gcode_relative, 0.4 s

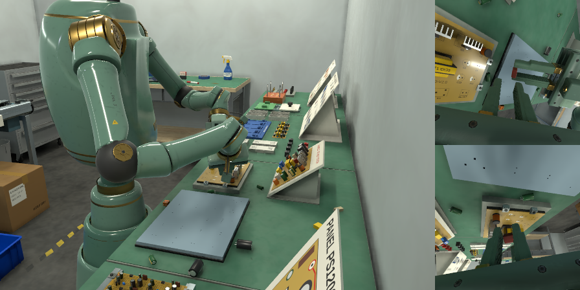R 372 -148 886, 0 67 -75, -99 -9 -8, 17. L 360 -93 913, 0 -68 -73, -7 -73 68, 21. Base. Camera 297 -1138 1306, 5 95 -32, 100 -5 0

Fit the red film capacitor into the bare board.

T1 G91 G1 X-7.8 Y6.8 Z2.8 A2.1 B2.9 C-2.8 S12.1
T2 G91 G1 X1.0 Y-8.0 Z-3.7 A-0.7 B1.5 C1.6 S21.0
